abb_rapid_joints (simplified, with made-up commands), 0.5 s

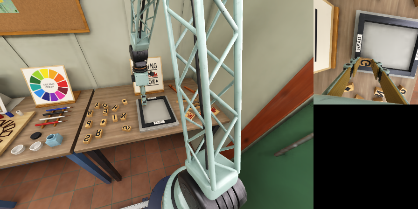R joints 4 23 121 0 36 -78, 635 -45 61, 0 0 -100, -96 29 0, 49. Torso joints 10. Base. Head -29 43. Camera 52 169 584, 64 -36 -68, -49 -87 0
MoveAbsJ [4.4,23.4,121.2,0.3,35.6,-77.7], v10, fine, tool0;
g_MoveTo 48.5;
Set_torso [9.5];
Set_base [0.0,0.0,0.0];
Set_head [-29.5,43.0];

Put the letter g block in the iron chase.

g_MoveTo 61.8;
Set_base [0.0,0.1,0.0];
Set_head [-29.3,43.0];
